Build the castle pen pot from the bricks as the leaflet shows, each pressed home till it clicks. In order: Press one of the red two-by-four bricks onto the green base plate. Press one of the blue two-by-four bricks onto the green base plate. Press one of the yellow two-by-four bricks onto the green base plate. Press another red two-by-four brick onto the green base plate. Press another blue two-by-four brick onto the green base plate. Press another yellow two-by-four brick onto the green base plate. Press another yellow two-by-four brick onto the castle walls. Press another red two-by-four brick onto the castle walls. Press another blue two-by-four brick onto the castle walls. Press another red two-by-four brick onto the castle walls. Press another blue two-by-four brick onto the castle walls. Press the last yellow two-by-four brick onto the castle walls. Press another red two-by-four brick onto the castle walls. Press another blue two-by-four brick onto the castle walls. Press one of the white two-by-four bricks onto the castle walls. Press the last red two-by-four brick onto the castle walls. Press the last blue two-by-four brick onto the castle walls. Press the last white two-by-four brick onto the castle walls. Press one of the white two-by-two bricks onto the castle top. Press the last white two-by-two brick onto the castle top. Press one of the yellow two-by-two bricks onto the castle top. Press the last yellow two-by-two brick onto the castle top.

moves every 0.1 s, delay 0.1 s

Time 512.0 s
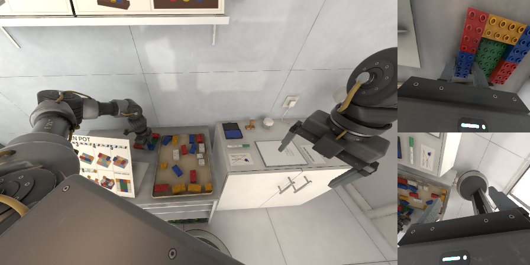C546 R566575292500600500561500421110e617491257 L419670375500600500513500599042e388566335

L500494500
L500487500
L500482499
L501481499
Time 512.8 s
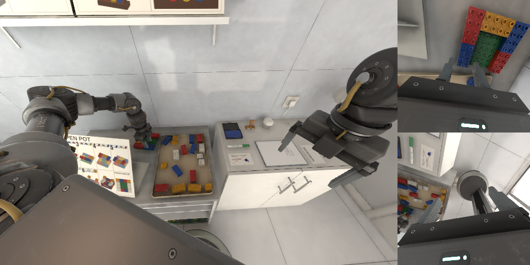C546 R566575292500600500561500421110e617491258 L423661374500600500513500599042e387562335

L557500475
L558500469
L555500464
L551500460e531506514
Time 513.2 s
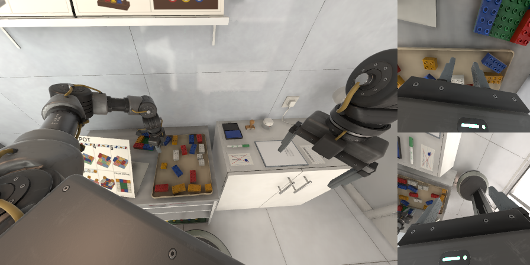C546 R566576292500600500561500421110e617491258 L446661364500600500512500599039e398563341

L548500456e536506514
L545500453e539507513
L543500450e545507512
L540500448e552501512
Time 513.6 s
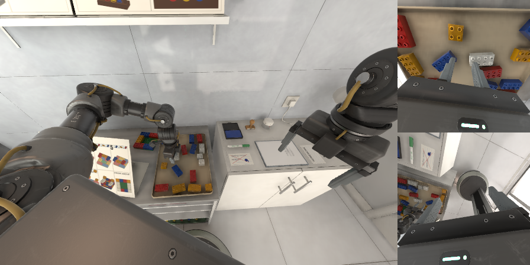C546 R566575292500600500561500421110e617491257 L467661346500600500513500599039e413566347

L538500447e559499510
L536500448e564497507
L534501452e564502501
L528503460e553507497
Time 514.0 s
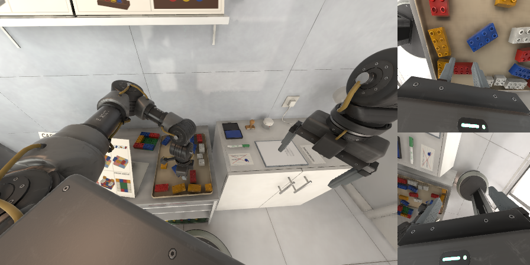C546 R566575292500600500561500421110e617491257 L485661323500600500513500599039e438566352

L519506473e536510495
L509507486e517511496
L503505496e506507497
L500503499
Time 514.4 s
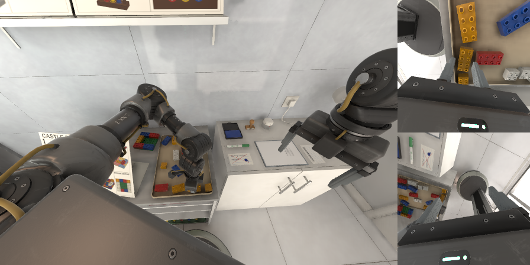C546 R566575292500600500561500421110e617491258 L493663311500600500513500599039e455570351

hold
hold
hold
L501504502500496500500
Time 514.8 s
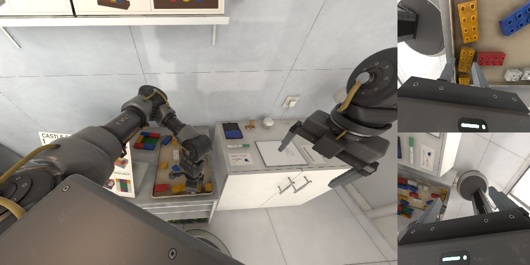C546 R566575292500600500561500421110e617491257 L494664311500600500513500599039e455570351

L502507503500493500500
L501509502
L500509500
L500508500
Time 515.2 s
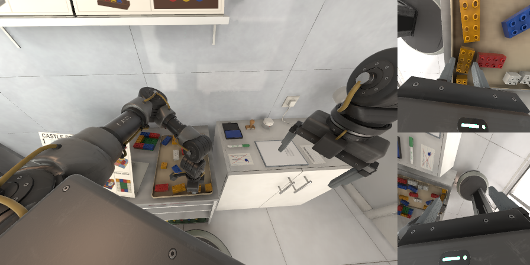C546 R566575292500600500561500421110e617491257 L494666312500600500506500600039e455572350

L500505500
L500502500
hold
hold
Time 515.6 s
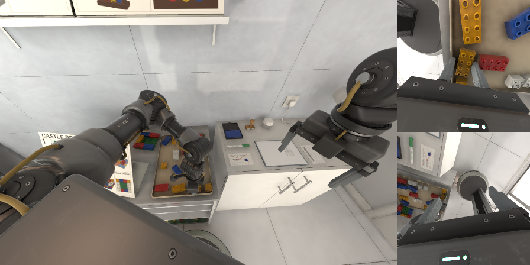C546 R566575292500600500561500421110e617491257 L494669312500600500507500600039e454575350

L500500500500500500480
hold
hold
hold
hold
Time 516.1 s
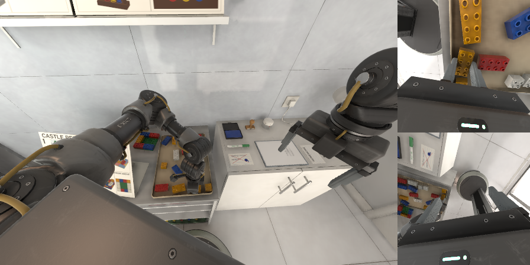C546 R566575292500600500561500421110e617491257 L494669312500600500507500600030e454575350

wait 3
L500493500
L500485500
L500480500
L499479500e505477503
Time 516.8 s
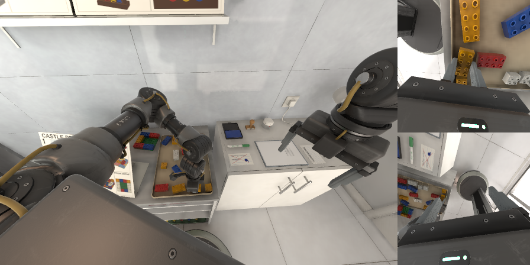C546 R566575292500600500561500421110e617491257 L494664312500600500506500600030e455572350

L495484505500503500500e499477503
L488490513500508500500
L476495527500516500500
L464498540500524500500
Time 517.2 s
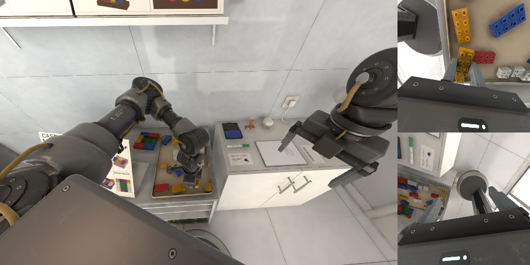C546 R566575292500600500561500421110e616491258 L490658316500600500515500599030e452564352

L457500547500529500500
L455500549500531500500
L455500549501531500500e439488490
L456500549501531500500e449486488
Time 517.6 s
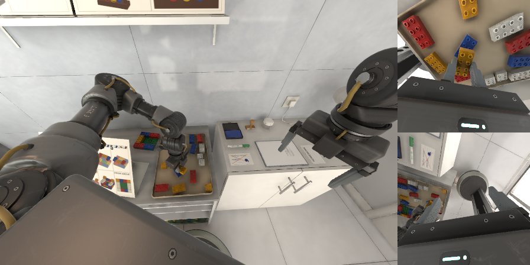C546 R566575292500600500561500421110e617491257 L472658335500600499555500584030e425560351

L457500549501531500500
L456500549500531500500
L455500550500532500500
L456499549501531500500
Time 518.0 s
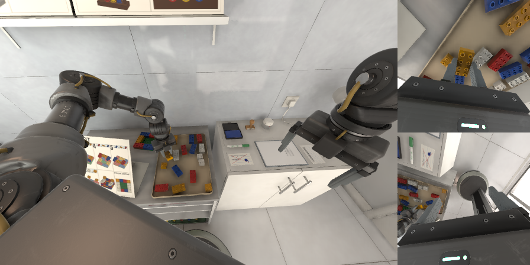C546 R566575292500600500561500421110e617491258 L452658357500600499586500551030e405555345

L456499549501531500500
L457500548501531501500
L462500544501528501500
L468500536501523500500e499505500
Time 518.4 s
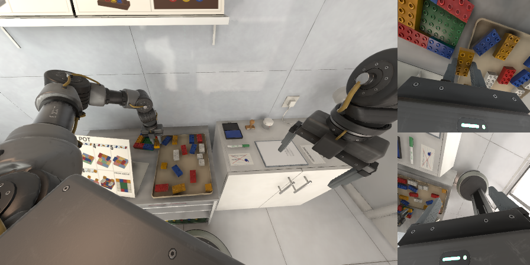C546 R566575292500600500561500421110e617491258 L433658377500600500600500508030e398554342

L478501525501516500500
L488503512500509500500
L496505504
L500507501
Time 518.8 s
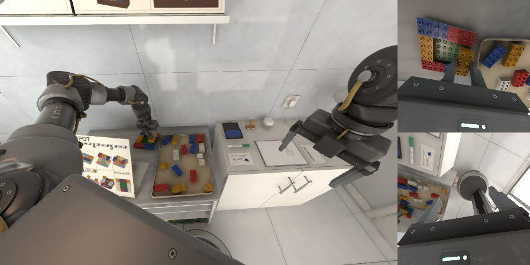C546 R566574292500600500561500421110e617491257 L425659386500600500599499488030e398555342

L501505500
L501502500
hold
hold
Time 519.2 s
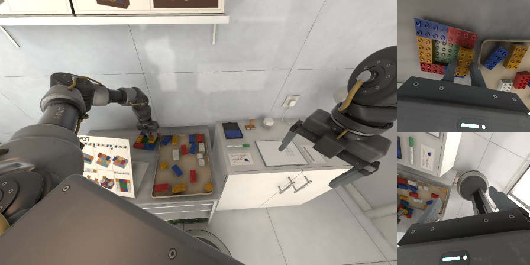C546 R566575292500600500561500421110e617491257 L425661386500600500599500488030e399556342

L500500499
hold
L500501500501500500500
L500503501503500500500
L500505501505500500500
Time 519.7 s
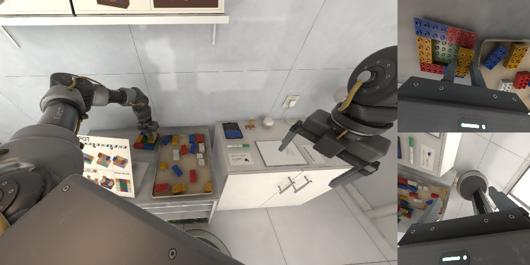C546 R566575292500600500561500421110e617491257 L425661386500600500599500488030e399556342

L500504500506500499500
L500503499505499499500
L500502498503499499500
L500502498501500500500
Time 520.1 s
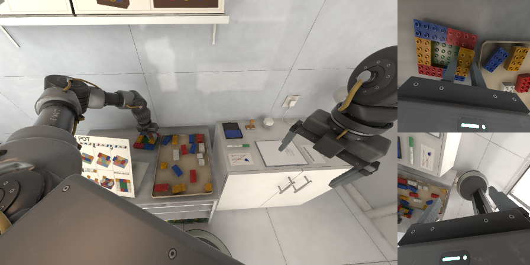C546 R566575292500600500561500421110e617491257 L425663386501600508599500488030e395557340

L500502498498501501500
L500502500495500501500
L500502501494500501500
L500502501495500501500
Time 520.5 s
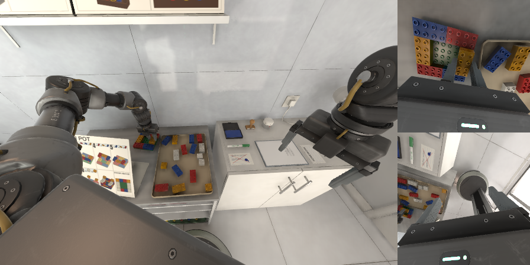C546 R566575292500600500561500421110e617491257 L425664386500600505599500488030e397558341

L500501500497500500500
hold
hold
L500499500
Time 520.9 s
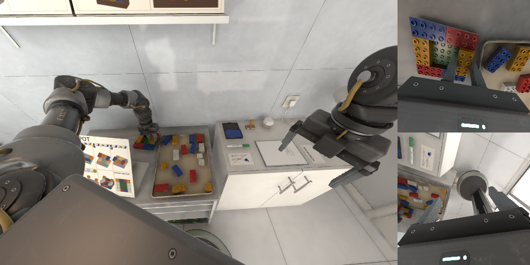C546 R566575292500600500561500421110e617491257 L425664386500600500599500488030e399558343

hold
hold
L500503500
L500507500
L500508499
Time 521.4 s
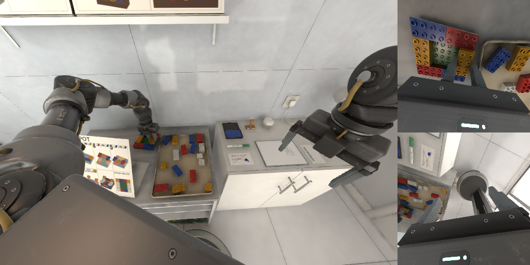C546 R566575292500600500561500421110e617491257 L425665386500600500599500488030e400559343

L500507499
L500504500
hold
hold
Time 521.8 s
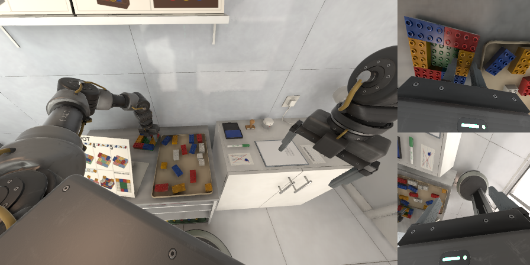C546 R566575292500600500561500421110e617491257 L425667386500600500599500488030e400560343

hold
L500508500
L500513500
L500515500
hold
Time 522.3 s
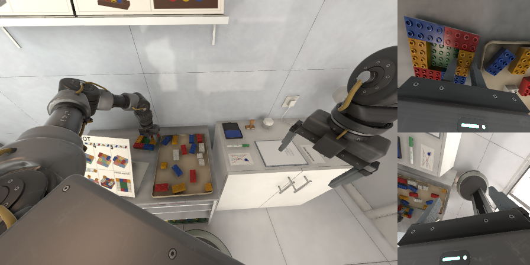C546 R566575292500600500561500421110e617491258 L424667387500600501599500488030e401561344

L500508500
L500502500
L500501500
hold
